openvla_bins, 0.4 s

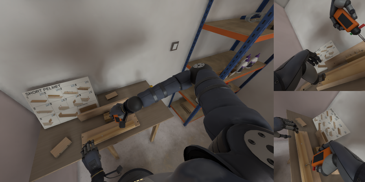R -117 173 611, -3 68 73, -94 -27 22, 35, tips 5 21 123, 22 69 125, 6 74 125, -12 76 122, -27 69 109. L -257 329 597, -40 -16 90, 34 89 31, 40, tips 15 -19 124, 21 -74 125, 4 -75 125, -12 -75 122, -28 -77 109. Base. Camera 1603, 0 -69 -72

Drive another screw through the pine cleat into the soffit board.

128 129 129 128 128 128 54 128 129 128 128 128 128 128 128 128 128 128 128 128 128 128 128 128 128 128 128 128 107 128 128 128 128 128 128 128 128 128 128 128 128 128 128 128 128 128 128
